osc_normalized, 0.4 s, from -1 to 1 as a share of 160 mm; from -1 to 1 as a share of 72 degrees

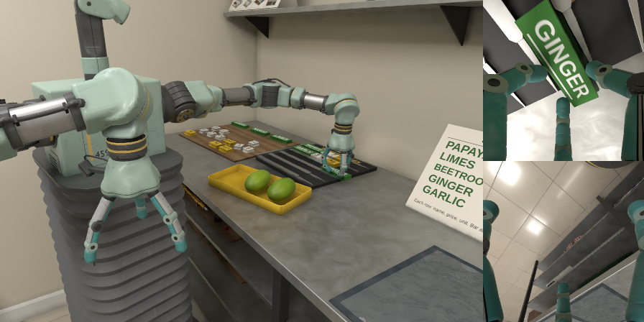R 440 -110 188, 0 0 -100, 0 100 0, 142, tips 0 -82 147, 71 41 147, -71 41 147. L 301 708 41, -6 5 -100, 17 99 4, 48, tips 0 37 147, 25 -15 146, -26 -16 146. Base. Camera 945 -313 523, -70 61 -36, 66 75 0

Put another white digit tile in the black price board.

[0.005, -0.003, -0.002, 0.000, 0.000, 0.000, -1.00, 0.000, 0.000, 0.000, 0.000, 0.000, 0.000, 0.000, 0.000, 0.000, 0.147, 0.040, 0.045, 0.092, 0.113, 0.000, 0.05, 0.000, 0.026, 0.000, 0.051, -0.027, 0.006, -0.048, -0.028, 0.008, 0.000, 0.000, 0.000]
